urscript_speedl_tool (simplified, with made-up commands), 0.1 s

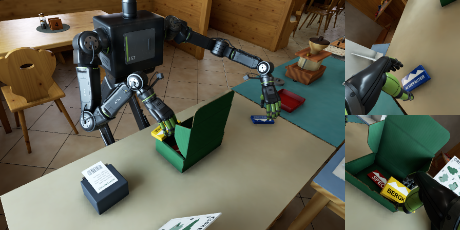R 14 606 696, 15 99 4, 76 -9 -64, 53, tips 15 12 124, 21 80 125, 4 80 125, -13 80 121, -27 76 109. L 525 674 929, 19 98 1, -5 0 100, 86, tips 15 4 125, 21 -97 126, 4 -98 125, -13 -98 122, -28 -98 106. Base. Camera 1517, 4 62 79, 100 -6 0

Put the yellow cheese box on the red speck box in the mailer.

right: speedl(in_tool([0.177, 0.123, 0.066, 0.19, -0.34, 0.00]), a=5)
right: rq_move(155)
right: set_thumb([0.001, 0.016, -0.009])
right: set_index([0.000, 0.000, 0.000])
right: set_middle([0.000, 0.000, 0.000])
right: set_ring([0.000, 0.000, 0.000])
right: set_little([0.000, 0.000, 0.000])
left: speedl(in_tool([0.000, 0.000, 0.000, 0.00, 0.00, 0.00]), a=5)
left: rq_move(27)
left: set_thumb([0.000, 0.000, 0.000])
left: set_index([0.000, 0.000, 0.000])
left: set_middle([0.000, 0.000, 0.000])
left: set_ring([0.000, 0.000, 0.000])
left: set_little([0.000, 0.000, 0.000])
set_base([0.000, 0.000, 0.00])
